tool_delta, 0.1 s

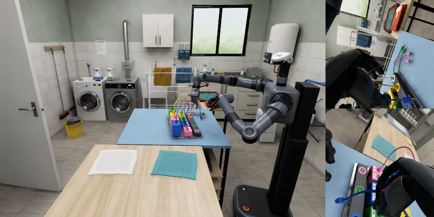R 286 521 1551, 0 100 -1, -33 -1 -95, 0, tips 18 36 108, 24 51 110, 6 45 63, -14 43 56. L 412 542 1521, -56 76 33, -20 26 -94, 45, tips 16 -16 123, 26 -78 124, 6 -78 125, -15 -78 121. Base. Camera 736, 0 34 94, 100 0 0

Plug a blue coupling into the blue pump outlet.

R499500500t501512494i499488492m500500500r500500500 L500500500500500500501t500500500i500500500m500500500r500500500 B500500500
